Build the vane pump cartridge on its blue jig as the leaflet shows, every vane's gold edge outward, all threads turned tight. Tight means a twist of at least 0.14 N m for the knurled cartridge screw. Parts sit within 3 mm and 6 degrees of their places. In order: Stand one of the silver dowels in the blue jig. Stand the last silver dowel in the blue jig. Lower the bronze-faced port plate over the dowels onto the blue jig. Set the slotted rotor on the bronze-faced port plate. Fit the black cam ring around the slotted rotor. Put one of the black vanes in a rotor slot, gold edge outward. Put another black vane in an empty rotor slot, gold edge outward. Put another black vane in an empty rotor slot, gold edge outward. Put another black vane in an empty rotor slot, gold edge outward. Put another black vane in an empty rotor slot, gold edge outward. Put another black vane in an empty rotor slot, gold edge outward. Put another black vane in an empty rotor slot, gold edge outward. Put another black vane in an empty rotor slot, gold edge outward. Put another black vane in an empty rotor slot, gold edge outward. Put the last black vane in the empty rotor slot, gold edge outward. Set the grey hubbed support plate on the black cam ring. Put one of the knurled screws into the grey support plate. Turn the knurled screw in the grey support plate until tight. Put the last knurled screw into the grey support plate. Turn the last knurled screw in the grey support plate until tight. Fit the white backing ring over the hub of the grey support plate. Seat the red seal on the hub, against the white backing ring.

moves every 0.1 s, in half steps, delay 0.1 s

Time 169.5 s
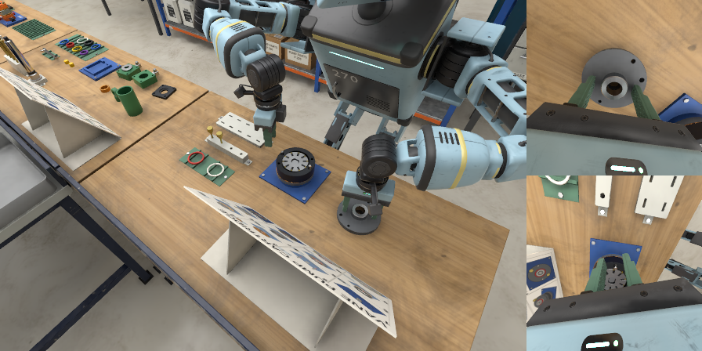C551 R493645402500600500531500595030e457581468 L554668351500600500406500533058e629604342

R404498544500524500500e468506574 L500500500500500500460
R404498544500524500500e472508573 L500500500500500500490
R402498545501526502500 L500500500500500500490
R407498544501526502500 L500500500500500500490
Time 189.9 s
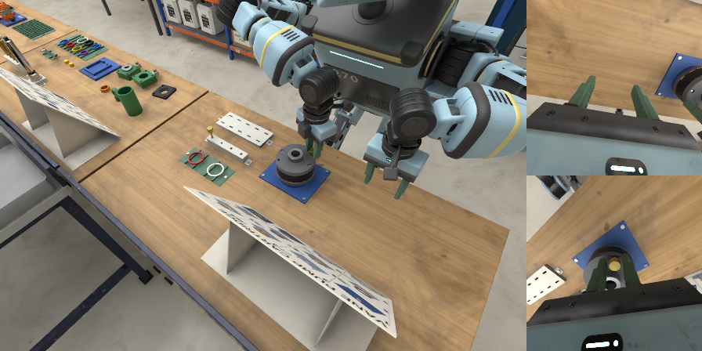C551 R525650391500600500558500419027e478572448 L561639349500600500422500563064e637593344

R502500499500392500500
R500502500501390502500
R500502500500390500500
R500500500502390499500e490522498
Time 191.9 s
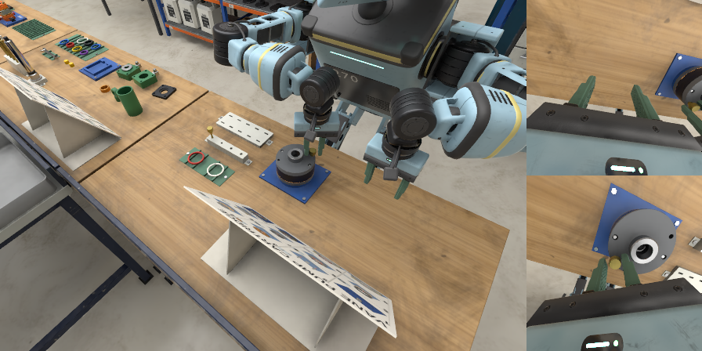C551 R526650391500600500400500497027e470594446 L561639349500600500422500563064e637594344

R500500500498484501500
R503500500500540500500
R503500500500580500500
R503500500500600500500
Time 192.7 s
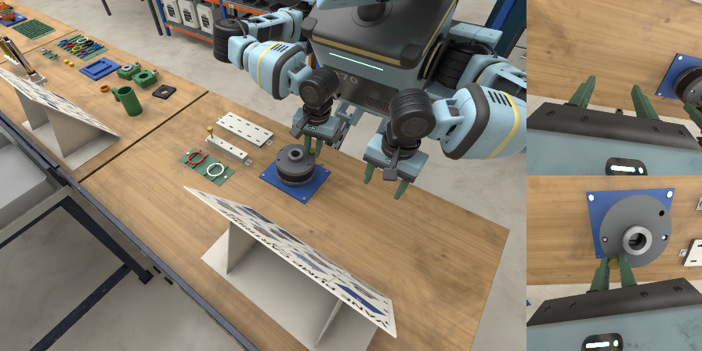C551 R525650391500600500416500555018e471591446 L561639349500600500422500563064e637594344

R501500502499606498500
R501500502499608498500e503480503
R501500502500606500500
R501500502500606500500
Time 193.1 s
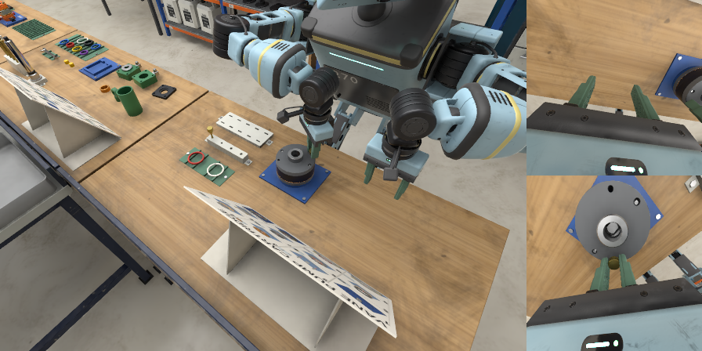C551 R525650391500600500481500598018e472588446 L561639349500600500422500563064e637594344

R501500502500608500500
R501500502498606501500e508478501
R503500503498606501500
R503500503500608500500
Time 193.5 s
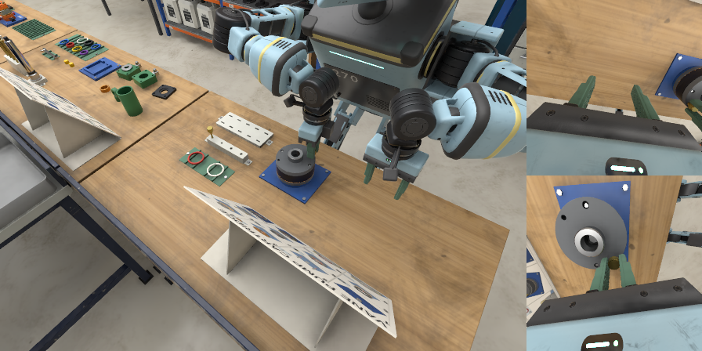C551 R525650391500600500556500583018e473584447 L561639349500600500422500563064e637593344

R503500503500608500500e508476504
R503500503500606500500
R503500503500606500500
R503500503500606500500
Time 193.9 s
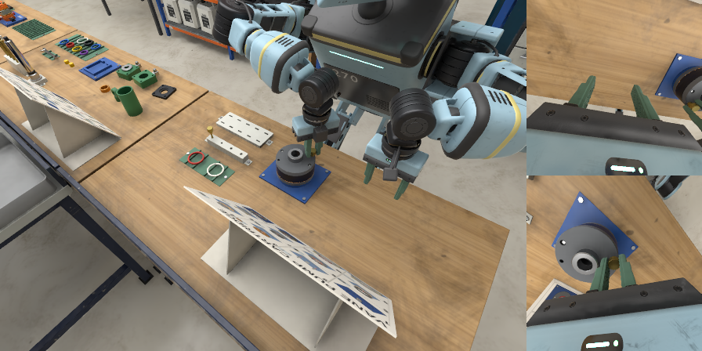C551 R525650391500600500599500517018e474580447 L561639349500600500422500563064e637593344

R504500505500608500500e514470504
R504500505500606500500
R504500505500606500500
R504500505500606500500
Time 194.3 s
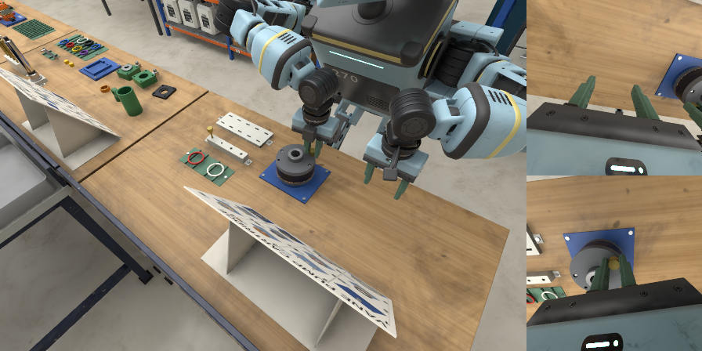C551 R525650391500600500581500441018e477574448 L561639349500600500422500563064e637593344

R505500503500606500500e521468503
R505500503500606500500
R505500503500606500500
R505500503500604500500
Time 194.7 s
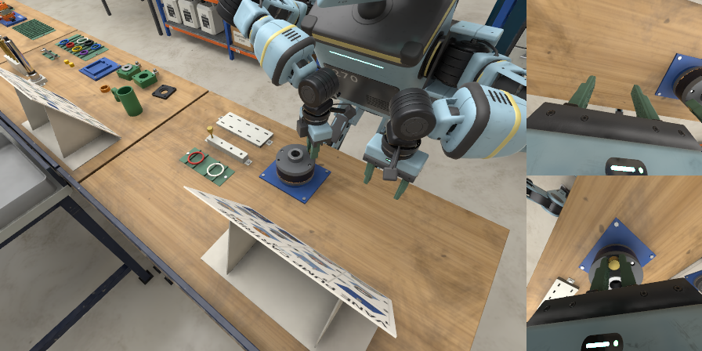C551 R525650391500600500525500403018e481568449 L561639349500600500422500563064e637593344

R505500503500590500500
R504500502499572498500
R504500502499542498500
hold
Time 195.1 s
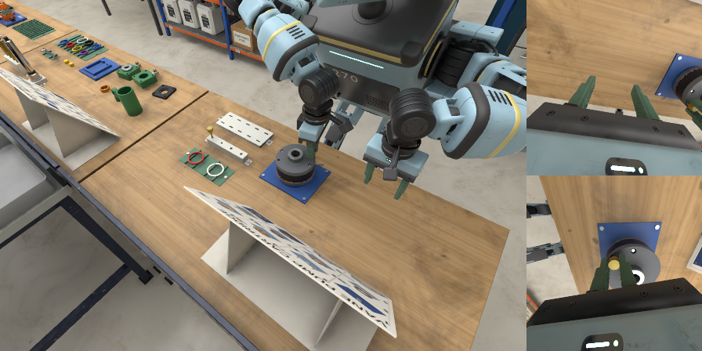C551 R525650391500600500450500413018e485563449 L561639349500600500422500563064e637593344

R504500502500502500500
hold
R500500500
hold
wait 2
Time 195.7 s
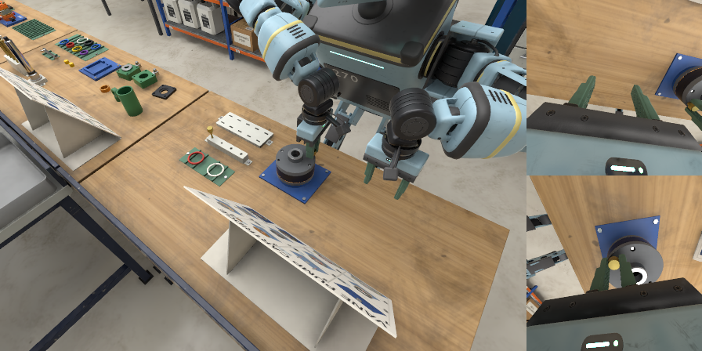C551 R525650391500600500444500417018e486562449 L561639349500600500422500563064e637593344

R503500500500470500510
R504500502500440500509
R504500502500416500500
R500500500500402500500
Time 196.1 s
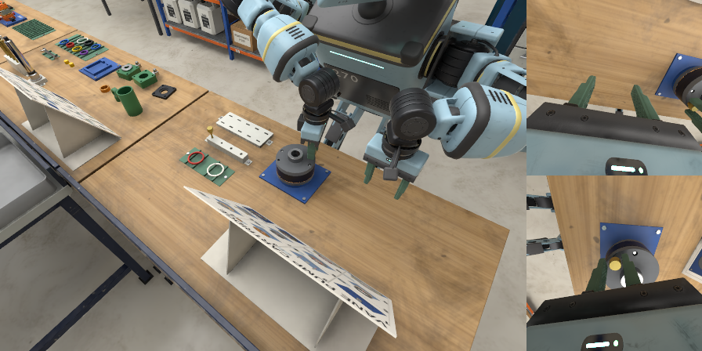C551 R526650391500600500471500404027e484564449 L561639349500600500422500563064e637593344

R500500500500394500500
R500500500500392500500
R500500500501394502500
R500500500501394502500
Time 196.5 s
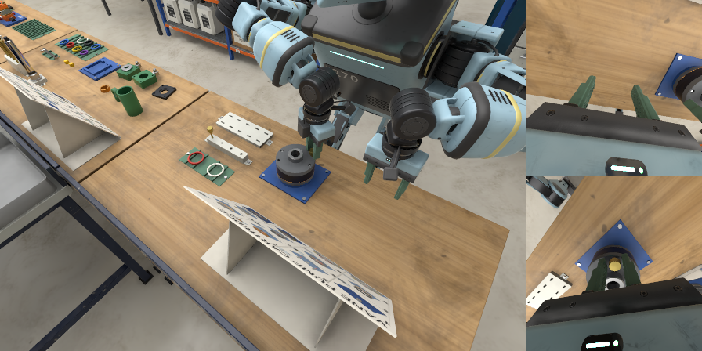C551 R526650391500600500538500408027e479571448 L561639349500600500422500563064e637593344

R500500500502394499500e487522497
R500502500502394499500
R500500500500394500500
R500500500500394500500
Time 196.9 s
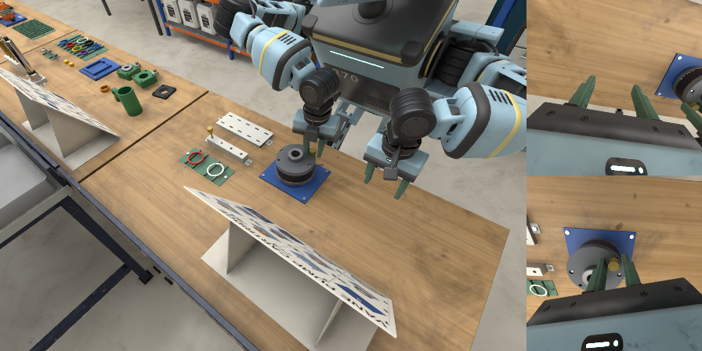C551 R526650391500600500596500472027e476576448 L561639349500600500422500563064e637593344

R500500500500394500500
R500502500500394500500e493518498
R500500500500394500500
R500500500502394499500
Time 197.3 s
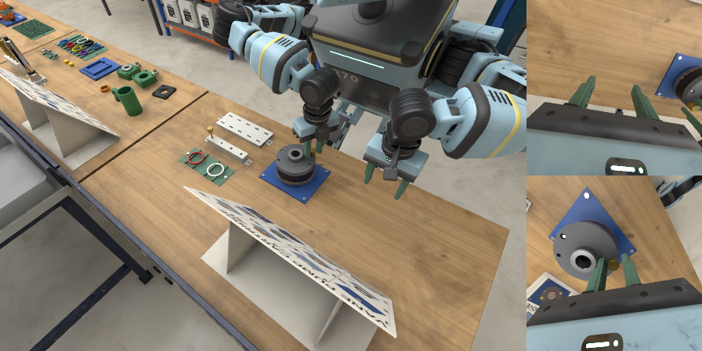C551 R526650391500600500587500549027e474582447 L561639349500600500422500563064e637593344

R500500500502394499500
R500500500500396500500
R500500500500394500500e497514497
R500500500500394500500
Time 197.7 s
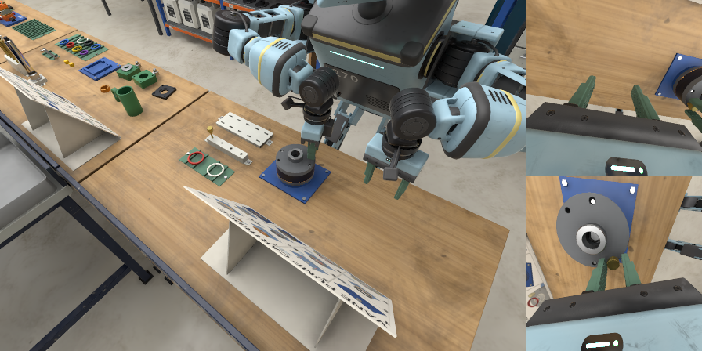C551 R526650391500600500526500596027e472587447 L561639349500600500422500563064e637593344

R500500500500394500500
R500502500500394500500
R500500500501394502500e499510498
R500500500501394502500
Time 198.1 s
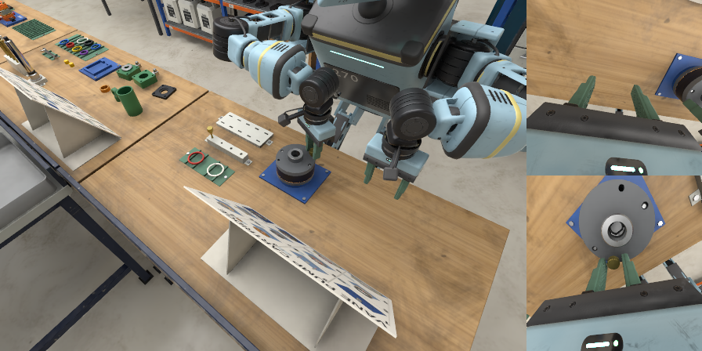C551 R526650391500600500450500586027e471590446 L561639349500600500422500563064e637593344

R500500500500392500500
R500500500502394499500
R500500500502394499500e499512498
R500500500500396500500
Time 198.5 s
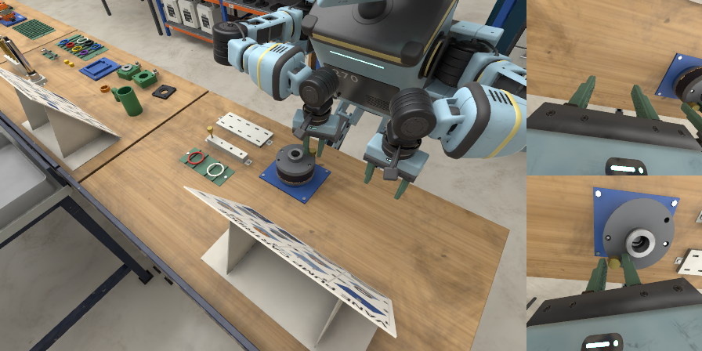C551 R526650391500600500403500524027e470593446 L561639349500600500422500563064e637593344

R500500500500410500500
R500500500501432502473
R500500500500486500500
R500500500500542500500e500492500
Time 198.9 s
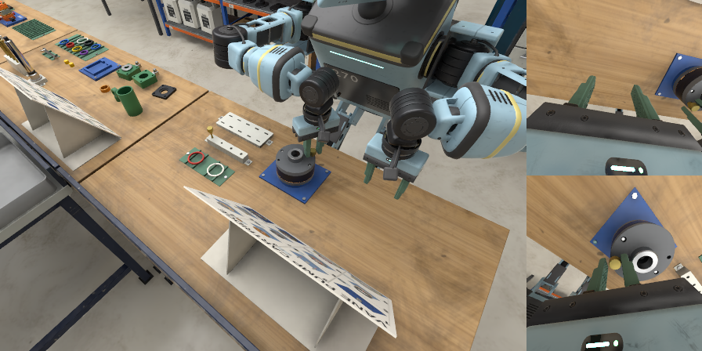C551 R525650391500600500405500467020e470595446 L561639349500600500422500563064e637593344

R503502500500582500500
R503502500500600500500
R503502500500606500500e504486499
R503502500498606501500
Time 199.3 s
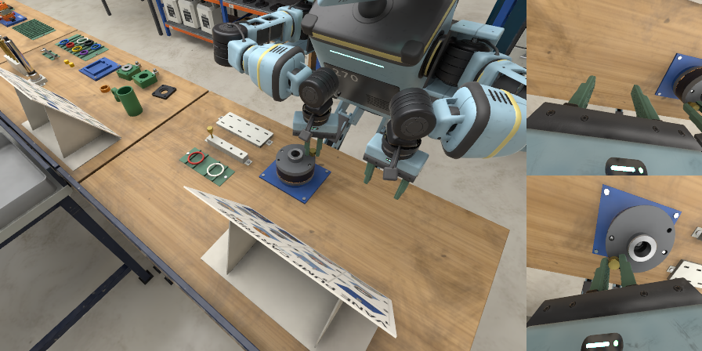C551 R525650391500600500404500528019e470594446 L561639349500600500422500563064e637593344

R503502500498608501500
R501502502500608500500e504482502
R501502502500608500500
R501502502500608500500
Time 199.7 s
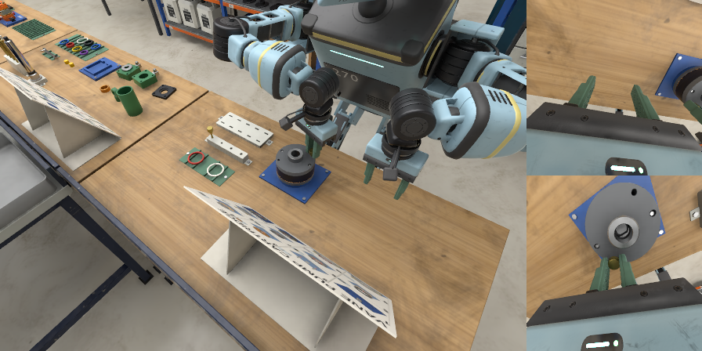C551 R525650391500600500444500583019e471590446 L561639349500600500422500563064e637593344

R501502502498606501500
R501502502498606501500
R501502502500606500500e504478505
R501502502499608498500
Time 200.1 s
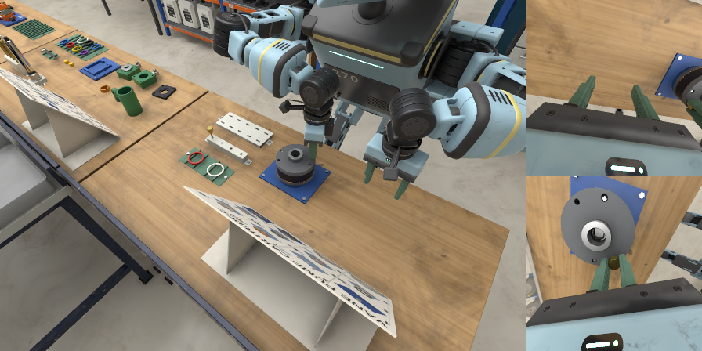C551 R525650391499600500520500598019e472587446 L561639349500600500422500563064e637593344

R503502503497608500500
R503502503500606500500
R503502503500606500500
R503502503500608500500e508476504
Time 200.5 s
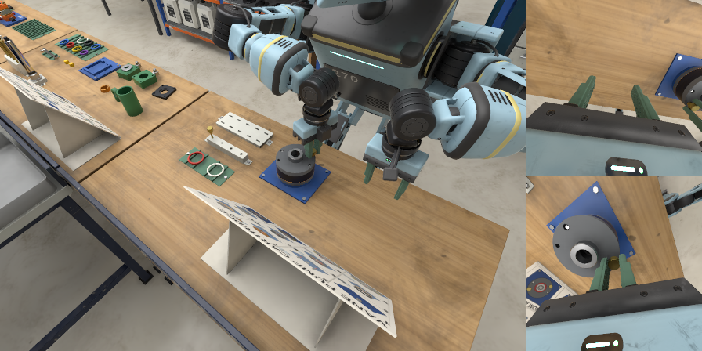C551 R525650391500600500589500545019e473583447 L561639349500600500422500563064e637594344

R503502503500606500500
R503502503500606500500
R503502503500606500500
R504502505500606500500e514470504
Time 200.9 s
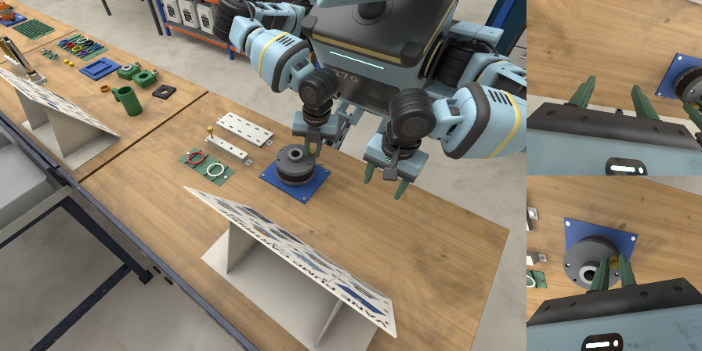C551 R525650391500600500597500477019e475579447 L561639349500600500422500563064e637594344

R504502505500606500500
R504502505500606500500
R504502505500608500500
R505502503500606500500
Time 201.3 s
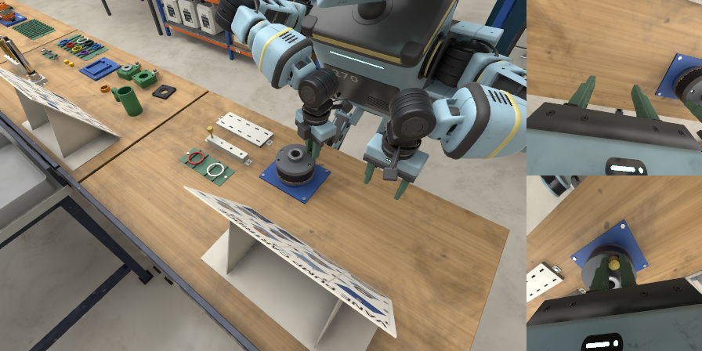C551 R525650391500600500544500410019e478573448 L561639349500600500422500563064e637593344

R505502503500606500500e524466503
R505502503500604500500
R504500502500590500500
R504500502500574500500
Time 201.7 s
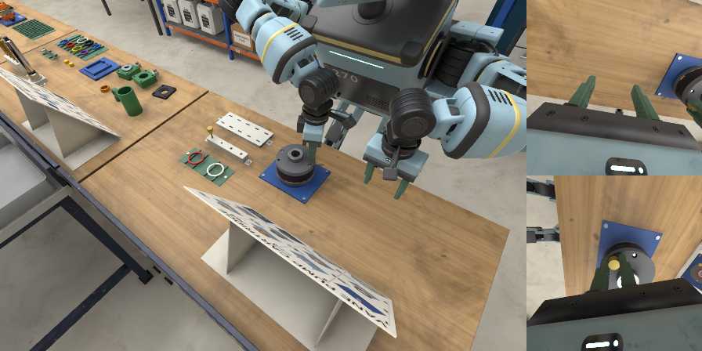C551 R525650391499600500469500405019e482566449 L561639349500600500422500563064e637593344

R504500502499544498500
hold
R504500502500502500500
hold
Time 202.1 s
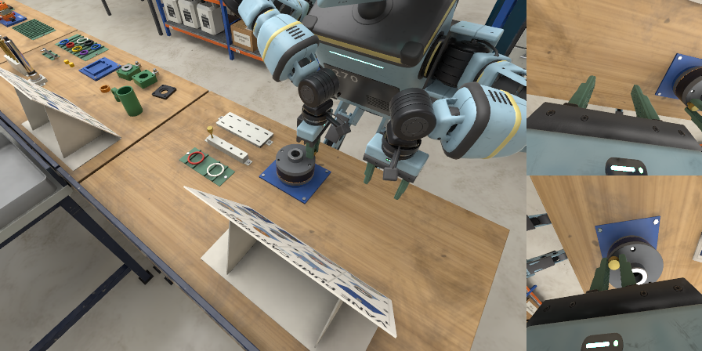C551 R525650391500600500445500417019e485564449 L561639349500600500422500563064e637593344

R500500500
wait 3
R503500500500470500510
R504500502500440500508
R504500502500416500500
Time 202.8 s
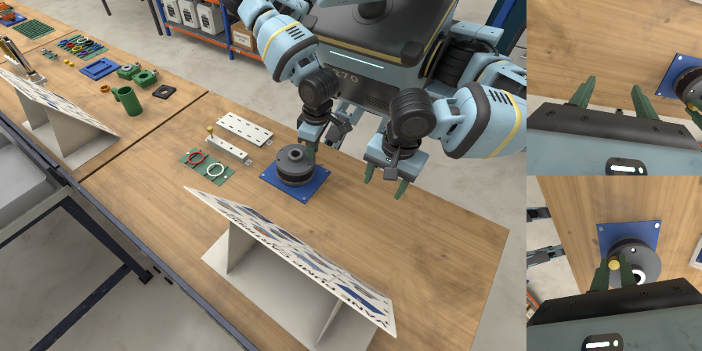C551 R525650391500600500458500409025e484564449 L561639349500600500422500563064e637593344

R501502502500402500500
R500502500502394499500
R500500500502392499500
R499500498500394500500
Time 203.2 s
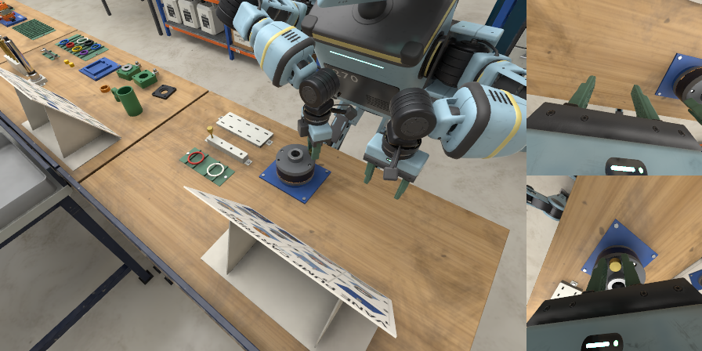C551 R526651391500600500529500404027e479570448 L561639349500600500422500563064e637593344

R500500500500394500500e487522497
R500500500500394500500
R500500500500394500500
R500502500500394500500
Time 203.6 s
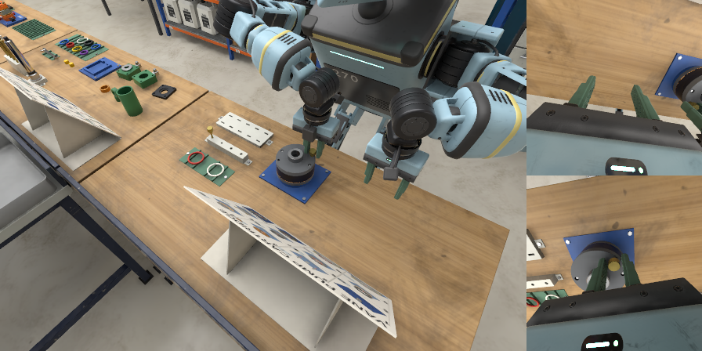C551 R526650391500600500589500454027e476576448 L561639349500600500422500563064e637593344

R500500500500394500500
R500500500500394500500e493518498
R500500500500394500500
R500500500500394500500
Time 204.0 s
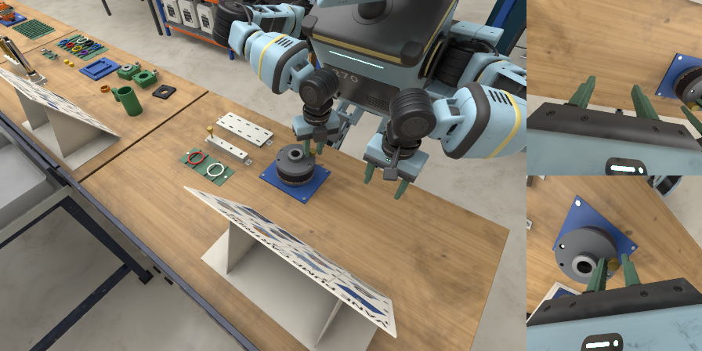C551 R526651391500600500595500532027e474581447 L561639349500600500422500563064e637593344

R500500500500394500500
R500500500501394502500
R500500500501394502500e497514497
R500500500502394499500
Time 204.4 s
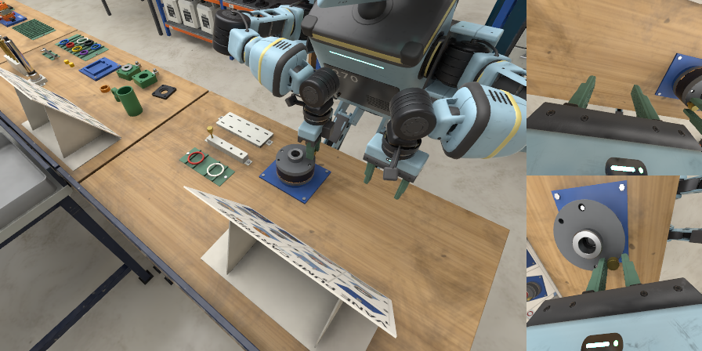C551 R526650391499600500544500590027e472586447 L561639349500600500422500563064e637593344

R500502500502394499500
R500502500500394500500e496516498
R500500500500394500500
R500500500500394500500
